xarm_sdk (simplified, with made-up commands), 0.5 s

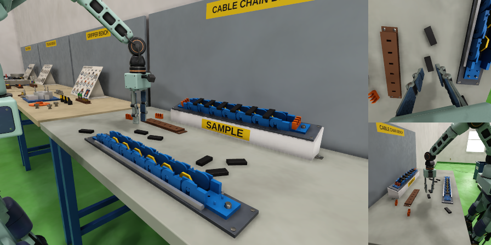R 511 59 71, 1 0 -100, -94 -33 -1, 39. Base. Camera 39 -666 282, 69 68 -26, 70 -71 2
arm.set_servo_cartesian([511.3, 59.3, 70.6, -179.7, -0.2, -70.8])
arm.set_gripper_position(239)
base.move(0.0, 0.0, 0.0)

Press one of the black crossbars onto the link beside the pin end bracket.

arm.set_servo_cartesian([513.5, 56.6, 31.6, -179.4, 0.2, -71.2])
arm.set_gripper_position(190)
base.move(0.1, 0.0, 0.0)
